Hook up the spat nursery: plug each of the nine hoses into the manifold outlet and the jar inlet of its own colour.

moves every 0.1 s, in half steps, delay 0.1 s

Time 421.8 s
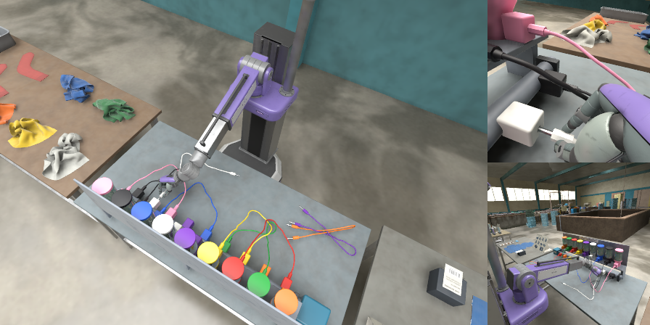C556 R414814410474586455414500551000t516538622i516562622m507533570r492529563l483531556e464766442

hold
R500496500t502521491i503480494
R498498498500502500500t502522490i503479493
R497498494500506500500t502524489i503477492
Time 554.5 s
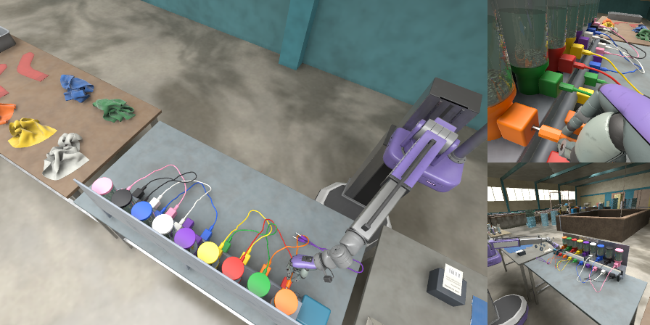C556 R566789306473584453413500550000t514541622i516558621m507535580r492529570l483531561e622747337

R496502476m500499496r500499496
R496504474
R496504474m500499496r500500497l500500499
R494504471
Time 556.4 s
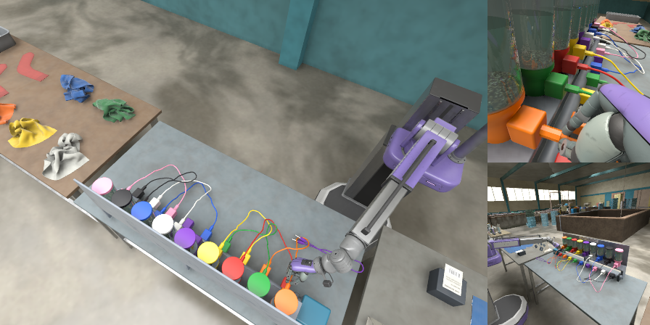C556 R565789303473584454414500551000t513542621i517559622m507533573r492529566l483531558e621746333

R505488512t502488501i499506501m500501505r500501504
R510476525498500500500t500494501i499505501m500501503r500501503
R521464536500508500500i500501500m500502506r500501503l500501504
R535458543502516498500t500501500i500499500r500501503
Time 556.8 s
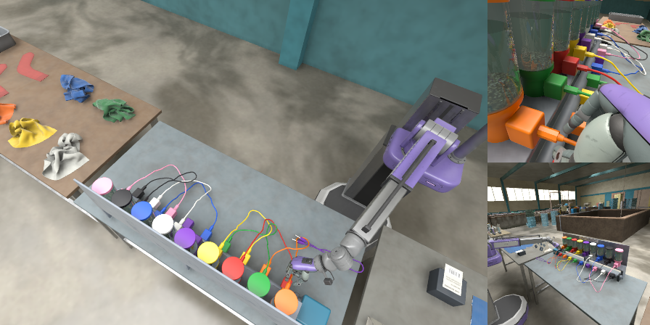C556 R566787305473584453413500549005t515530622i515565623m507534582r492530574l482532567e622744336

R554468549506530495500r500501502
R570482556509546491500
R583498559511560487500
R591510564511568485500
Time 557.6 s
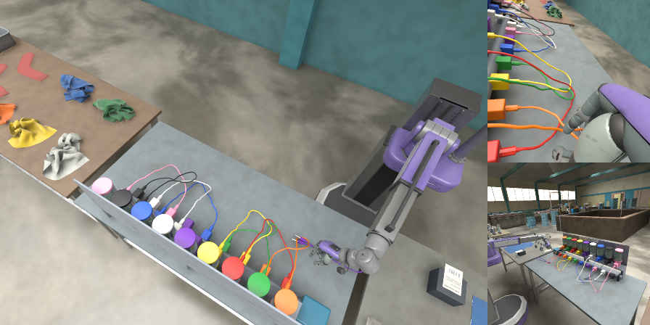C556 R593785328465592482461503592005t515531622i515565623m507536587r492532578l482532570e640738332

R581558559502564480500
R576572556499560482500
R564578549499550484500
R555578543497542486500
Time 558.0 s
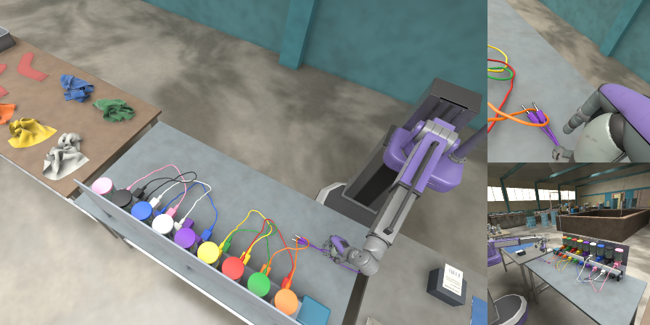C556 R610797340471596497505505600005t515531622i515565623m507536587r492532578l482532570e642745333

R542564532497532490500
R528544522499522492500
R515522513500512496500
hold
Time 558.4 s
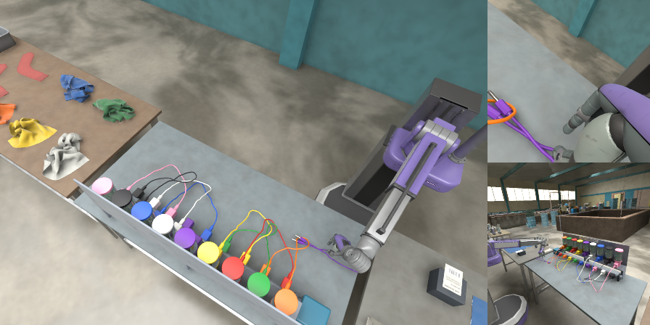C556 R619809346478597501528506596005t515531622i515565623m507536587r492532578l482532570e641755337

hold
hold
R494504501500502498500
R486512503
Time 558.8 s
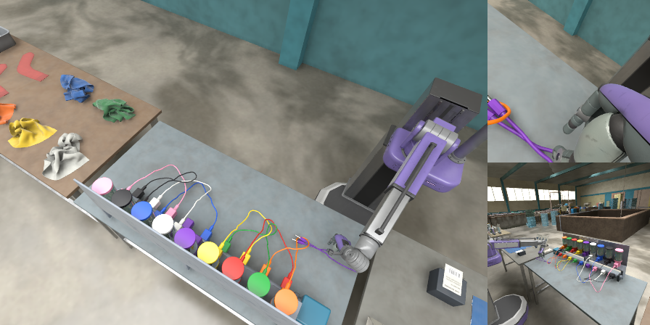C556 R619811347478598502530505595005t515531622i515565623m507536587r492532578l482532570e641756337

R473524506500502498500
R467532509502504498500
R467538509
R471540508502504500500
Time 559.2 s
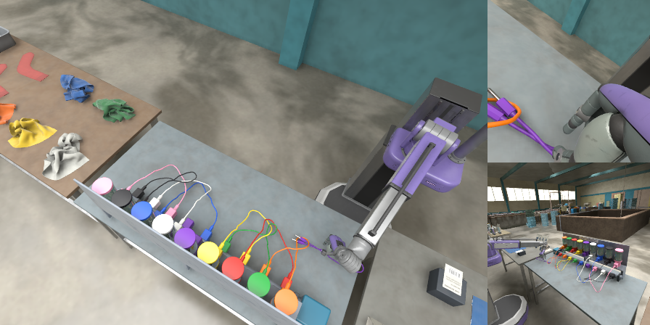C556 R614816348480598503532503595005t515531622i515565623m507536587r492532578l482532570e636760337

R482534504
R492528503
R500518502500500500500
R500512502
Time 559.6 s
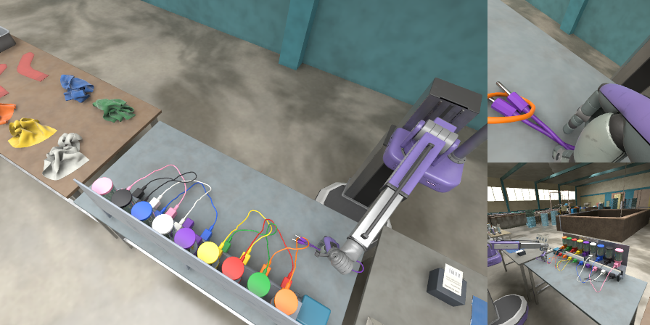C556 R611823349480598504533503594005t515531622i515565623m507536587r492532578l482532570e631767337

hold
R500500502
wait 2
Rt500503500i501497500
R500498502500500502500t500505500i501495499
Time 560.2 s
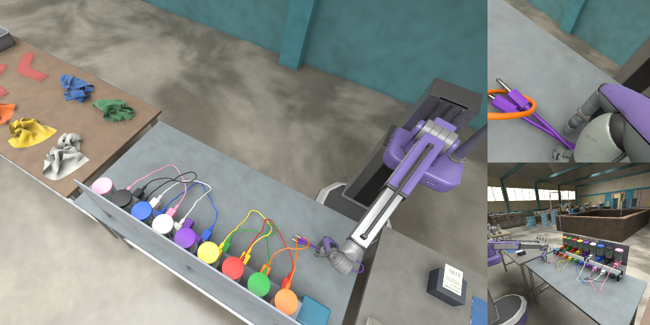C556 R611824349480598504533503594004t515531622i515564623m507536587r492532578l482532570e631769337

Rt500505500
R502498500500500500500t500504500i500497499
Rt500504500i499503501
R500498502500500500500t500504500i499505501
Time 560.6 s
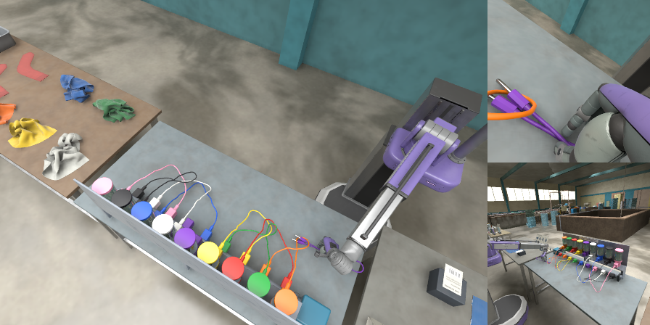C556 R611824349480598504533503594000t515536622i516559621m507536587r492532578l482532570e632769337

R500498502t499504500
Rt499505500i500499500
Rt500505499i501496499
Rt500506499i501495499
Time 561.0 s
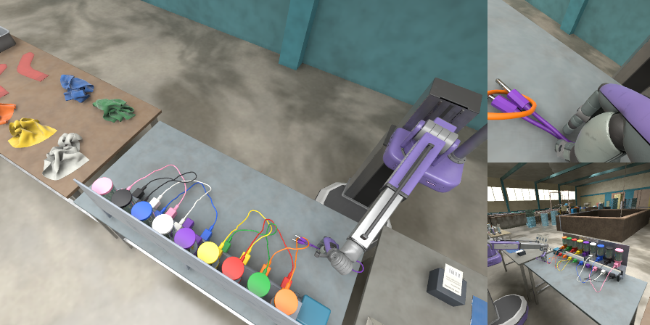C556 R611824348479598504533503594000t515539623i516563622m507537587r492532578l482532570e632768337

hold
Ri499504501
Rt499506499
Ri499502500
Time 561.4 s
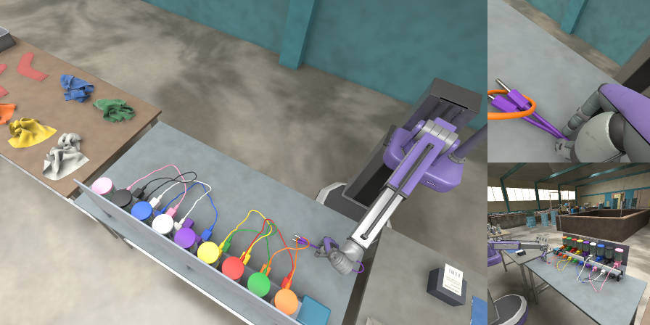C556 R611824348479598504533503594000t516541623i516562622m507537587r492532578l482532570e632768337

Rt499507499i500497500
Ri500498500
Ri500501500
Ri500499500m500498499
Ri501496499
R500502502500500502500
R500502502502500502500
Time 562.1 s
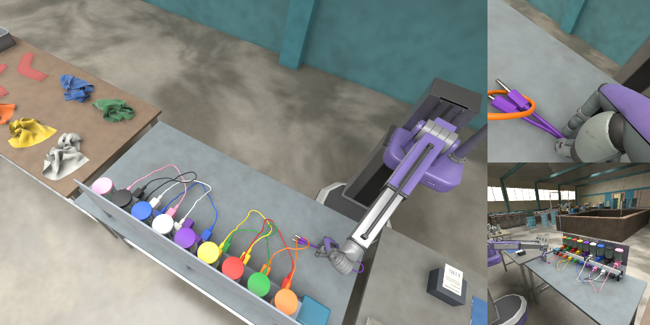C556 R611824348479598504533503594000t516541624i516560622m506538588r492532578l482532570e632768337

Ri499504501
R500502502500500500500
R500504502t499504498
Ri500498500
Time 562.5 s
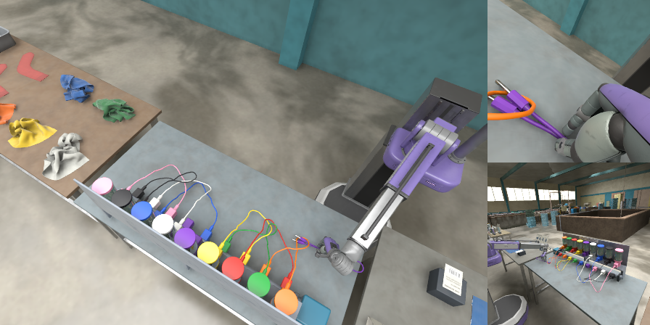C556 R611824348478598505533503594000t516541624i516563622m506538588r492532578l482532570e632768337

Ri501496499
Rt500503498i501495499
Rt499502499
Ri499503501
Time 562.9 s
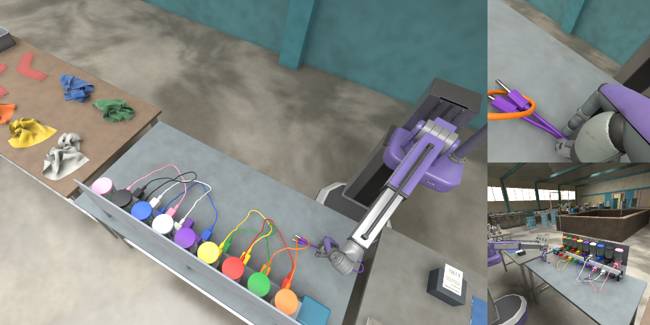C556 R611824348478598505533503594000t516541623i516560622m506537587r492532578l482532570e632769337

Rt499501499
hold
Ri500497499
Rt500501499i501496499
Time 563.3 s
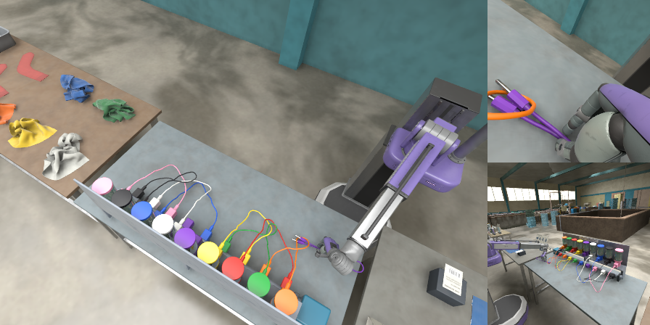C556 R611824348478598505533503594000t516540622i516563622m506537587r492532578l482532570e632769337

Rt499500500
Ri499504501
Rt499499500
R504500500
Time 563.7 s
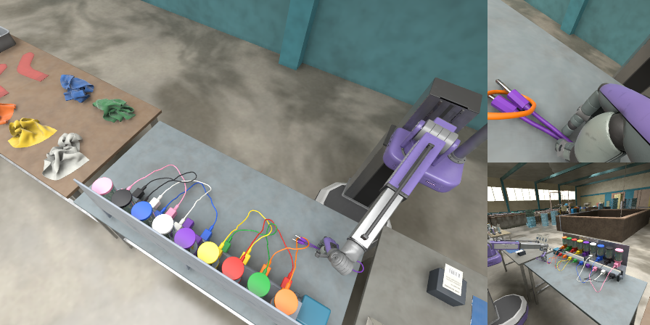C556 R611824349478598505533503594000t516540622i516561622m506537587r492532578l482532570e632769337

R508500499500498500500i500498500
R516500495i500496499
R525500494500496500500i501495499
R531500491500494500500t499499500
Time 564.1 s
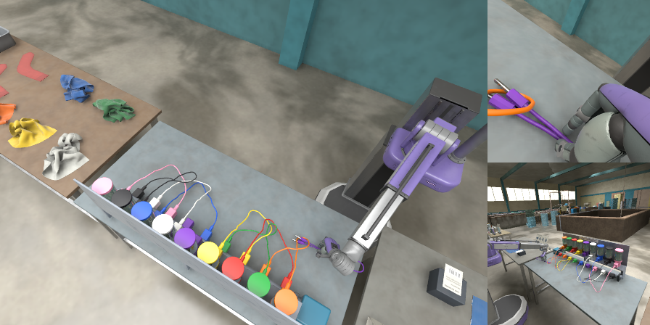C556 R612824348478598505533503594000t516539622i516562622m506536587r492532578l482532570e634769337

R533498491500494498500i499503501
R535498489500494498500
R535498489500494498500
R535500489498494498500i500498500
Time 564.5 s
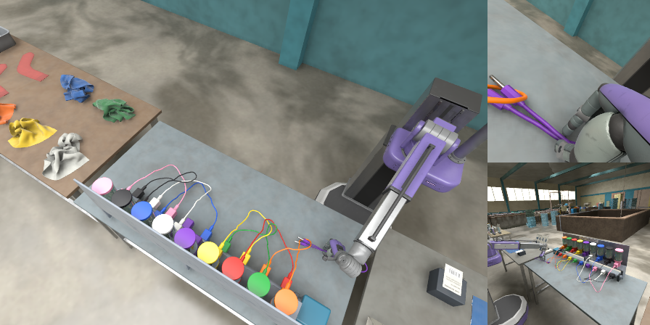C556 R619824346479598504529503596000t516538622i516562622m506536587r492532578l482532570e640769335

R535500491498494498500i501496499
R533498491i501495499
R527498492500496500500t499499500
R521498494i499504501
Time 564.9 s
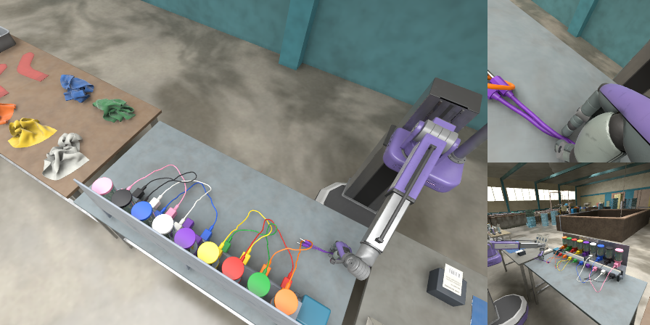C556 R626824343479598502525503597000t516538622i516559622m506536587r492532578l482532570e647768334

R514498497
R506498500500498498500i500501500
Ri501496499
Ri501497499
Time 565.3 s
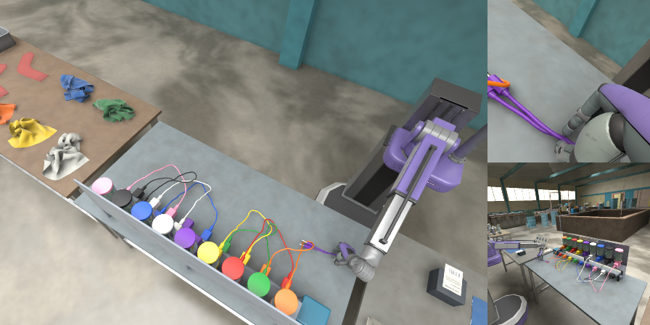C556 R629824342480598502524503597000t515537622i516562622m506536587r492532578l482532570e650768333

Ri499504501
hold
Ri500501500
R502500502496500502500i500498500
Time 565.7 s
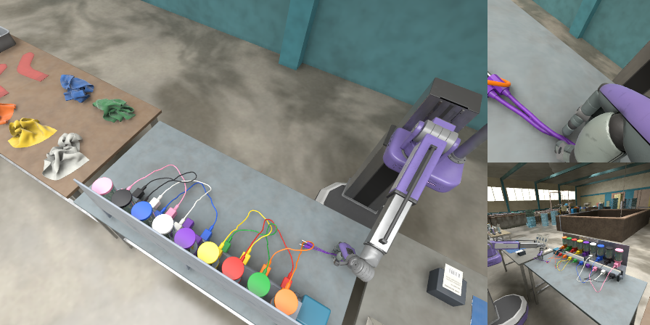C556 R628824342480598502523503597000t515537622i516563622m506536587r492532578l482532570e650768333

R502500504
R502498504494500501500i500496499
R500498504t500508498i500498500m500500499r500499499
Rt501516495i501491498m500498496r500499496l501499497
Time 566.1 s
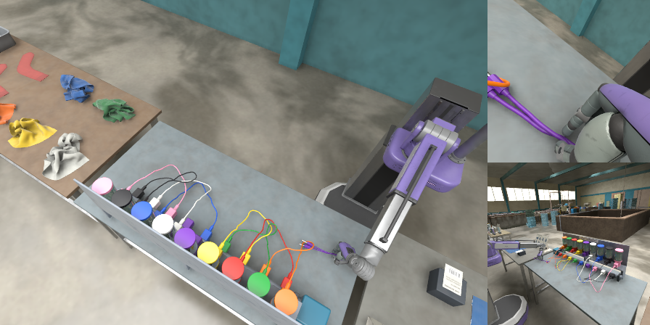C556 R629824342479598500523505597000t515537622i516560622m506536587r492532578l482532570e650768334

Rt503522491i503484495l502499496
Rt502522491i503483494m500498496r500499496
Rt502517493i502488496m500498496r500499496l502500496
Rt501513496i501491498m500498496r500499496l501499496
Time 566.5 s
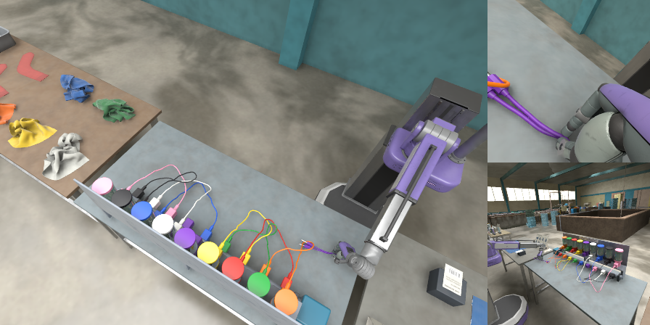C556 R629824342479598499523506597000t516542621i517559622m506536585r492531575l483531566e650767335

Rm500498496r500499496l501499496
R500500502500500502500t502519492i502484495m500498496r500499496l501500496
Rt502522490i503481493m501498496r500499496l501500497
Ri503480493m501499496r500499496l501500498
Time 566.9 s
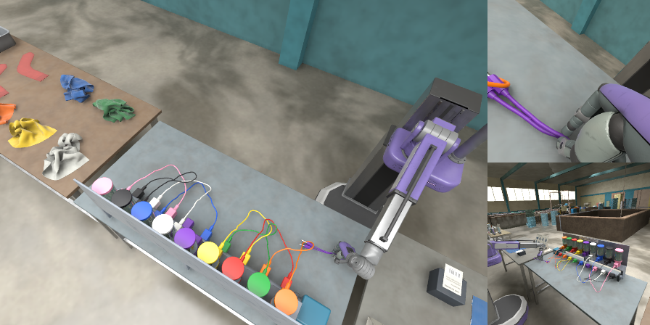C556 R629824342479598499523506597000t515543622i516560622m506536582r492529570l483530561e651767335

Rm500499496r500499496l500500498
Rm500499496r500500496
Rm500499496l500501499
Rm500499496r500500497l500501499
R500500502500500498500m500499496
Rm500499496r500500498l501500500
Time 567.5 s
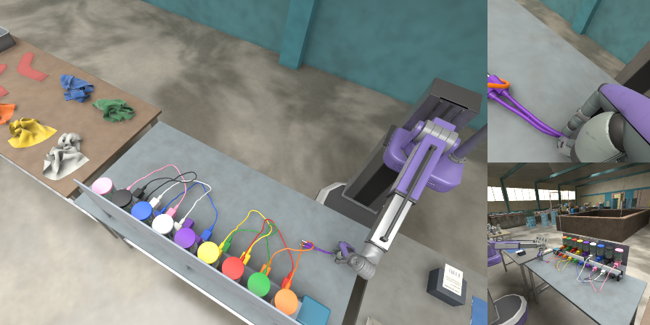C556 R629824342478598499523506597000t515544622i516560622m506536579r492528565l483531557e651767335

Rm501499496
hold
Rm500499497
hold
Rm500499498
R502500502500500502500m500498498
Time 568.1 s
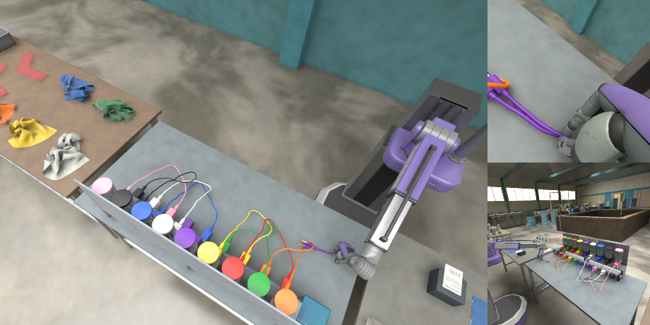C556 R629824342479598499523506597000t515544622i516560622m506535573r493528564l483531556e650767335

hold
R500502502498500500500m500499498
R502502502498500498500m501499497
R506502500
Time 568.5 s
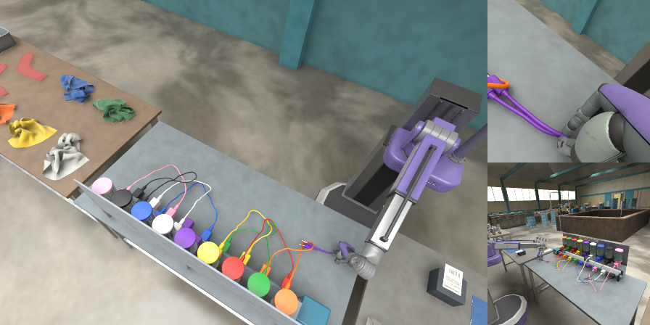C556 R629824342478598499523506597000t515544622i516560622m506534572r493528564l483531556e651767335

R512502501500498498500
R520502500500496500500
R526502498500494500500
R532502497500492500500
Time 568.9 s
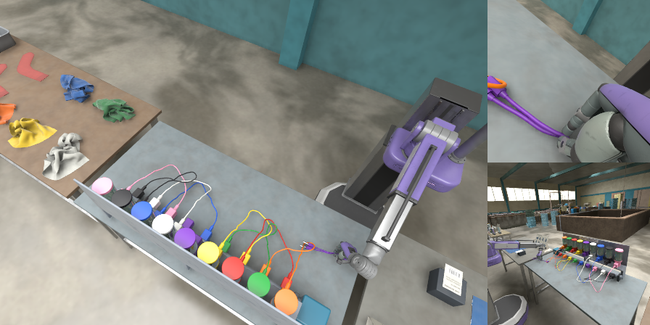C556 R631824342479598498521506597000t515544622i516560622m507533571r493528564l483531556e653767335

R534502497500492500500
R536500497500492500500
R536502501498490498500
R536502503498488498500
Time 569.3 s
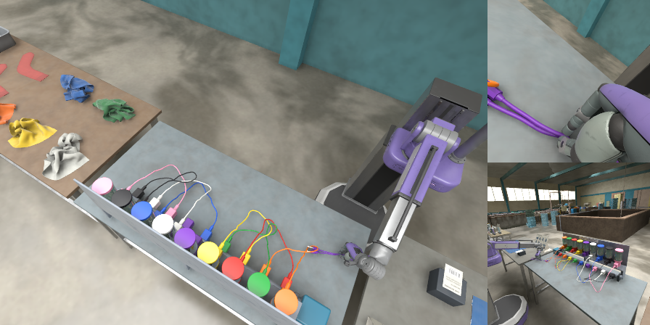C556 R638824341479598497516506598000t515544622i516560622m507533571r493528564l483531556e660767335

R535502511500486500500
R535502517500486500500
R538500523500484500500
R538500525500482498500
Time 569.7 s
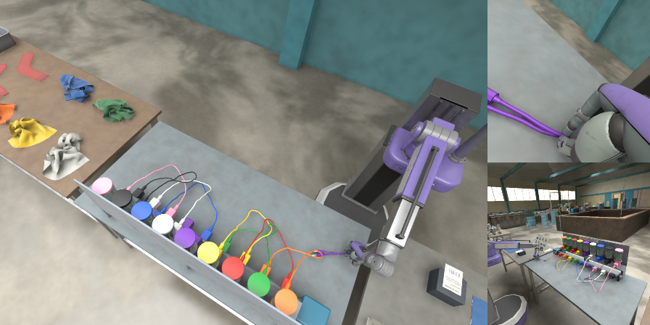C556 R645824343479598495507506600000t515544622i516560622m507533571r493528564l483531556e668767338

R536502529500480500500
R534502531500480500500
R531502535500482500500
R527502538500482498500
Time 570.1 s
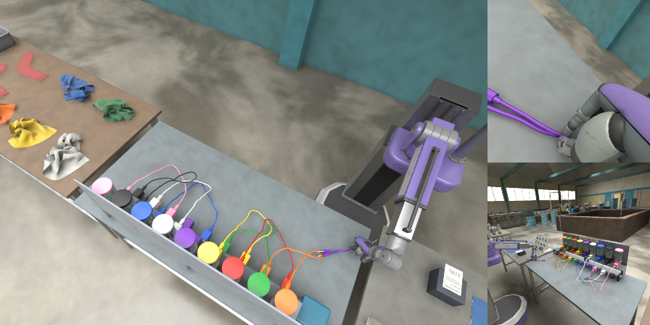C556 R652824348480598493494506600000t515544622i516560622m507533571r493528564l483531556e677767345

R523502542500480498500
R520502546500480500500
R520502546500482500500
R518502544500484500500
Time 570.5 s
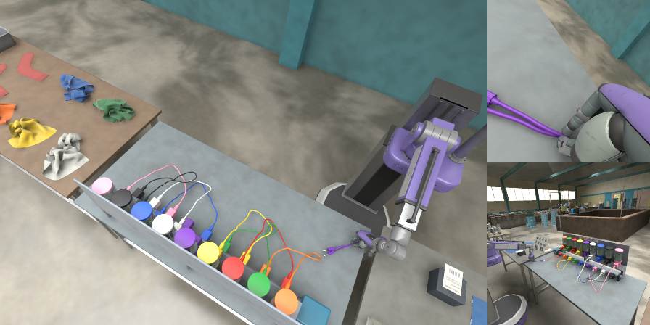C556 R656824356481598490481506598000t515544622i516560622m507533571r493528564l483531556e685766354

R513502535500486498500
R508502525500490498500
R505502514500494500500
hold
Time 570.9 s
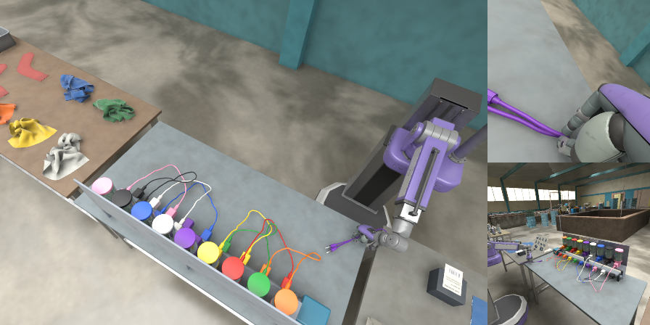C556 R659824362482598488472506596000t515544622i516560622m507533571r493528564l483531556e689765362

hold
hold
hold
R498502504
R496500506
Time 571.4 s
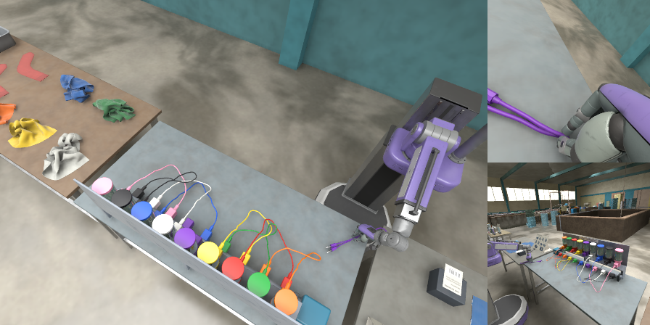C556 R659824362482598488472506596000t515544622i516560622m507533571r493528564l483531556e690765363

R491500507500504500500
R481502510500506500500
R473502514500508500500
R466502519500510500500
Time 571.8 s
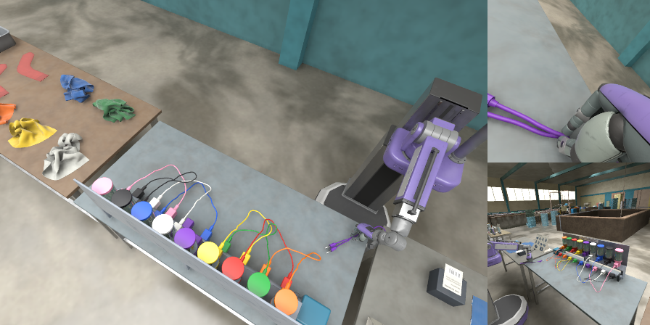C556 R657824364482598489474506596000t515544622i516560622m507533571r493528564l483531556e689765364

R462502523500512500500
R460502523500514500500
R460502523500514500500
R462502521500512500500
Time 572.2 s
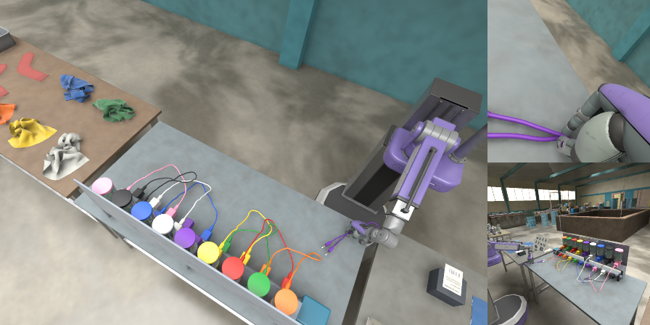C556 R650824368481598490482506598000t515544622i516560622m507533571r493528564l483531556e682765366

R466502519500510500500
R475502514
R483502509500504502500
hold
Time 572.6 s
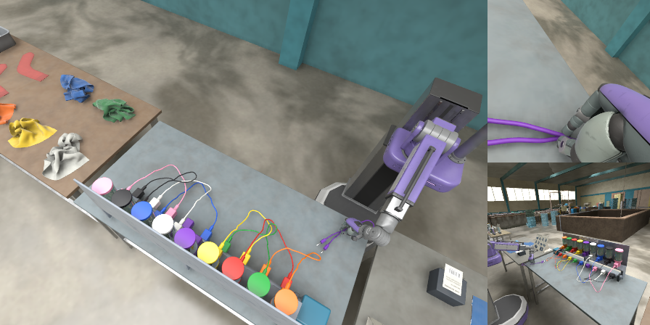C556 R645824371481598491488506599000t515544622i516560622m507533571r493528564l483531556e675765367

hold
hold
hold
hold
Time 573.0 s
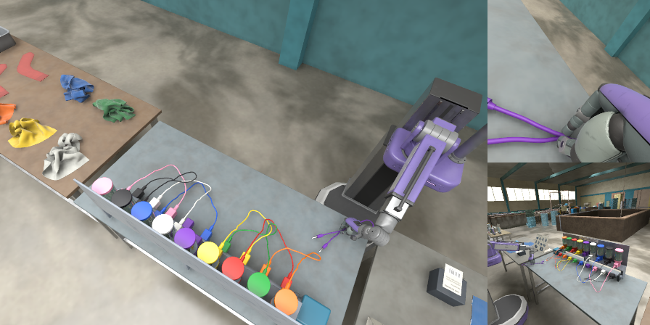C556 R644824371480598492489506599000t515544622i516560622m507533571r493528564l483531556e675766367

hold
R498500502m500499499
R498500502500500502500t502512494i502486496m500500502r499501502l500500502
R498500502500500500500t500496499i500497500m500501509r499501506l500500506
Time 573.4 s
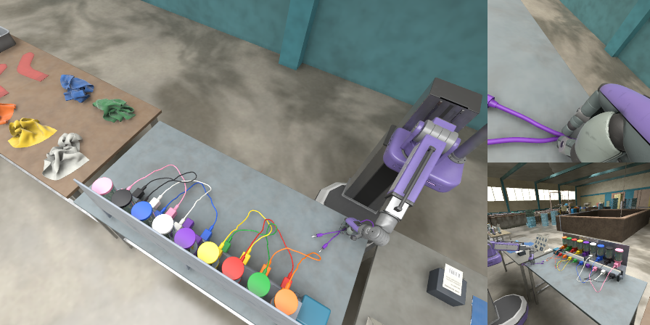C556 R644824371480598492489506599000t515544622i516560622m507533571r493528564l483531556e675766367

R498498502t500485500i499506501m499502513r499502512l499501512
R498492502t500484500i499508501l500501508
R498484500t500487501i499509501m500502507
R494472498500500502500t500495500i500503500m500501504r500501503l500501502
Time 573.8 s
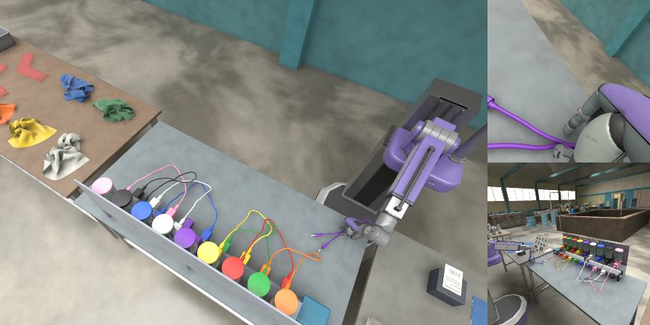C556 R644823371480598492489506599005t515530622i515566623m506535584r491530576l482531566e675765368

R487464493497500508500l500501504
R471462482497498518500t500501500
R456464472496496526500
R445472463495494532500
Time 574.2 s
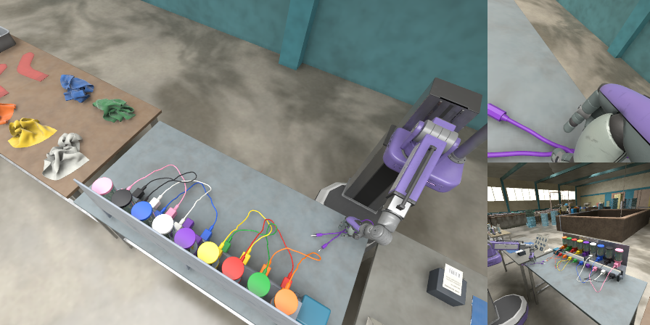C556 R640817369473596490487507599009t515528622i515567623m506536587r492531578l482532570e674761367

R441478463493494534500l500500501
R452486468494494530500
R470490479494496520500
R485494491497498510500
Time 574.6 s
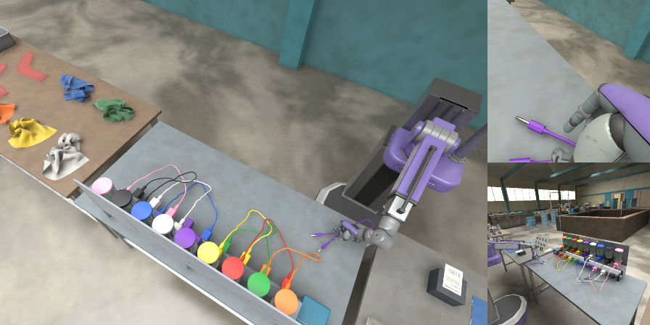C556 R629813362455588486482507598008t515528622i515567622m506536587r492531579l482532570e673761362

hold
R500498500500500502500
hold
hold
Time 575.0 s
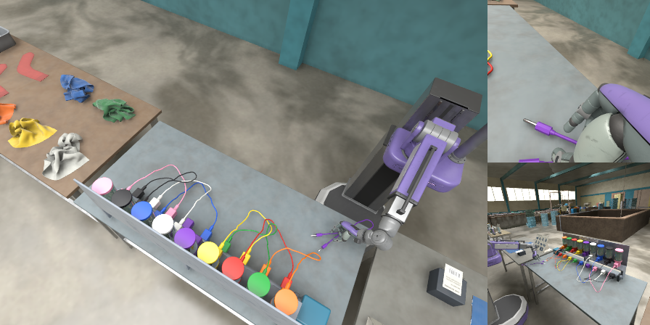C556 R628812361452587485482507598008t515528622i515567622m506536587r492531579l482532570e673761362

R492504505t500505499i500499500m500500499r500500499
R483512511500502502500t500499500i500503500m500501500
R470520518500504504500t500499500i500501500
R462528521500506506500t501507498i501494499m500500499r500499498l500500499
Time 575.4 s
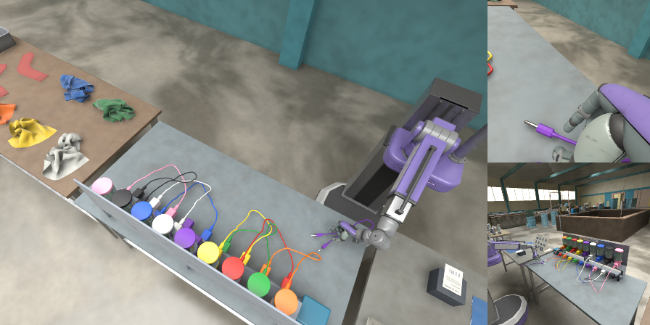C556 R626814362451586485483507598008t515529621i516568623m506536586r492531578l482532570e672762362

R456536522497506508500t502517495i502484497m500498496r500499496l501499496
R460538519498506506500t502522491i503479494m500498496
R471536514500504504500t499492502i499509501m500500502r500501501l500501502
R481530506i498514503
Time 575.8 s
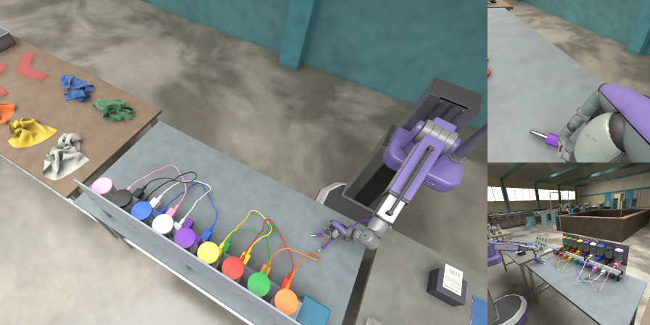C556 R618821366447584487486507599000t517543617i517554620m506535583r492531575l483531567e666769364

R492522503i498511503m500501503l500501502
R496514504i499503501l500500502
hold
Rl500500501
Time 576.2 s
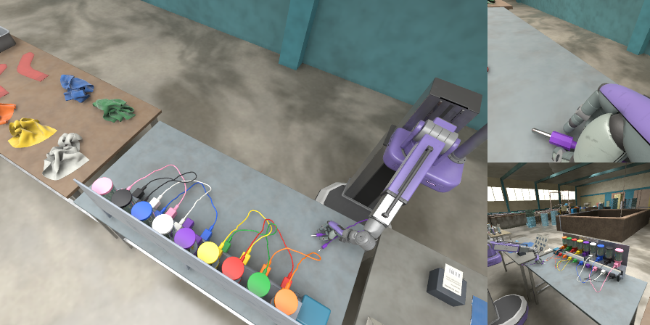C556 R616824367447584487487506599008t515529622i515566623m506536587r492532578l482532570e664773364

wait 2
R500502500498500502500t500503500i500497499
Rt500505500i500495499
Ri500497499
Rt500504500i500501500
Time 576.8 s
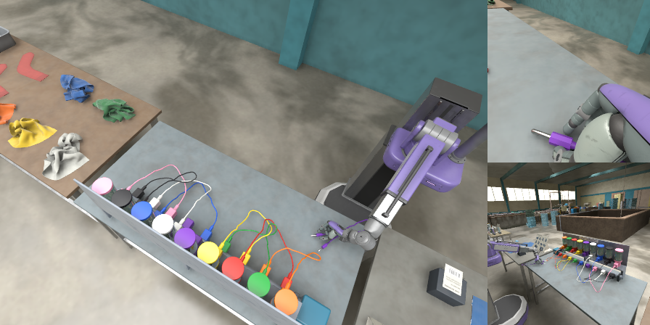C556 R616825367446583487487507599004t515531622i516564622m506536587r492532578l482532570e664773364

Rt500504500
Rt500504500i500503501
Rt499504500i499507501
R498500500500500498500t499504500
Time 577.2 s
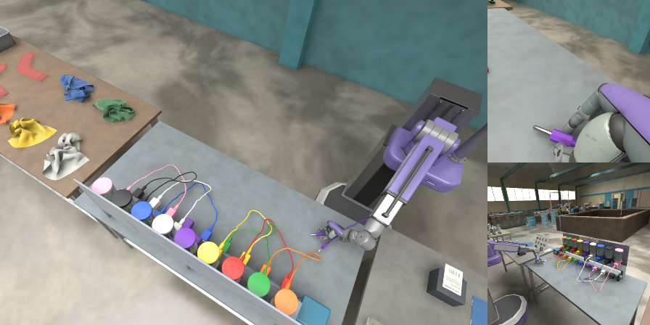C556 R616825367446583487487507599000t516535622i516564622m506536587r492532578l482532570e664773364

R498500502500500500500t500503499i500499500
Rt501513495i501487497m500499497r500499496l501500498
R500502502t502520491i503477494m500498496l501499496
Rt503521490i504476493m500498496r500499496l502499496
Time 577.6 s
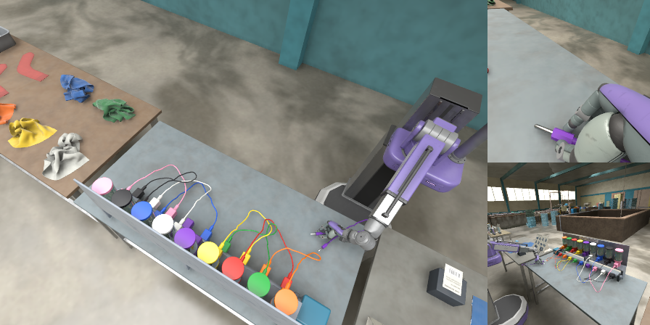C556 R616825367446583487487507599000t515539621i515564622m506536585r492531577l482532569e664773364

Rt503521490m500498496r500499496l502499496
Rt503523490m500498496r500499496l502500496
Rt502520491i502479493m500498496r500499496l501499496
Rt503522490i502477492m501499496r500499496l501499496
